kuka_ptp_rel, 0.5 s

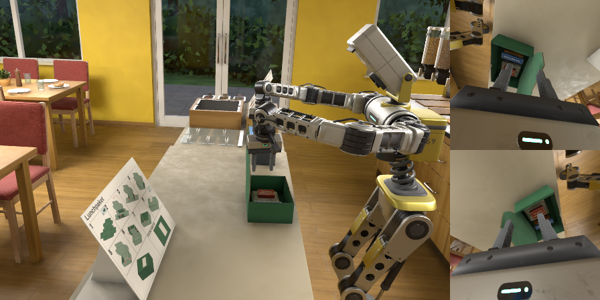R joints 89 35 -77 77 97 -94 -35, 526 -156 246, -2 22 -97, -98 20 7, 50. L joints 102 44 -96 78 110 -86 -46, 522 219 254, 0 -25 -97, 98 18 -5, 50. Torso joints 416. Base. Camera 551 1459 762, 8 -94 -34, -100 -9 3

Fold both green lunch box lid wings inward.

R: PTP_REL {A1 0.51, A2 -15.27, A3 0.15, A4 -27.68, A5 -1.40, A6 -0.85, A7 -26.61}
L: PTP_REL {A1 -5.58, A2 -8.54, A3 -1.45, A4 -12.53, A5 0.20, A6 4.13, A7 -9.79}
